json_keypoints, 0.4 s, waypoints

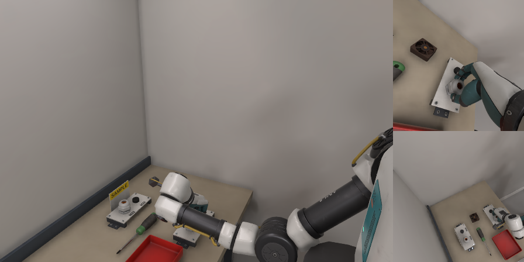R 525 -252 59, 0 0 -100, -7 -100 0, 37, tips 14 21 124, 24 73 125, 6 73 125, -10 42 56, -22 42 51. Base. Camera 147 416 693, 44 -82 -37, -88 -48 1
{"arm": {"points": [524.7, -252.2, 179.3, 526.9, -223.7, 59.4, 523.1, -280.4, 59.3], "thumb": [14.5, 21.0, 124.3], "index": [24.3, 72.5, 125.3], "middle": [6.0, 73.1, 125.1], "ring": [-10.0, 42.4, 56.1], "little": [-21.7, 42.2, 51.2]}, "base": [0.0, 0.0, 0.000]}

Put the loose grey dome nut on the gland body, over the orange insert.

{"arm": {"points": [524.7, -252.5, 176.3, 537.2, -234.3, 56.4, 511.6, -269.3, 56.2], "thumb": [15.0, 22.4, 124.3], "index": [24.2, 72.1, 125.3], "middle": [6.0, 72.6, 125.2], "ring": [-10.5, 41.9, 56.6], "little": [-21.1, 41.3, 51.9]}}
